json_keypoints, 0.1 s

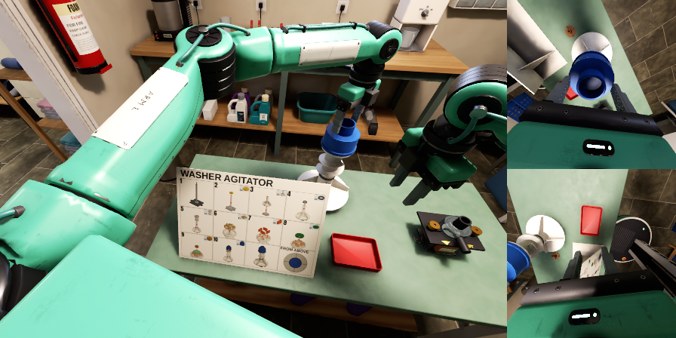R 504 -148 341, 0 0 -100, -86 -50 0, 38. L 714 -9 334, -1 1 -100, 87 -50 -1, 80. Base. Camera 130 29 700, 63 27 -73, 39 -92 0
{"right": {"points": [503.8, -148.4, 461.0, 528.8, -133.7, 341.0, 478.6, -163.0, 341.1]}, "left": {"points": [714.8, -10.7, 454.3, 757.2, -34.2, 333.7, 670.6, 15.4, 334.9]}, "base": [0.0, 0.0, 0.000]}

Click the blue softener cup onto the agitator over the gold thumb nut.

{"right": {"points": [503.6, -147.6, 461.2, 528.6, -133.0, 341.1, 478.3, -162.4, 341.2]}, "left": {"points": [714.4, -9.2, 441.5, 757.3, -33.0, 321.1, 670.7, 16.6, 321.8]}, "base": [0.0, -0.1, 0.000]}
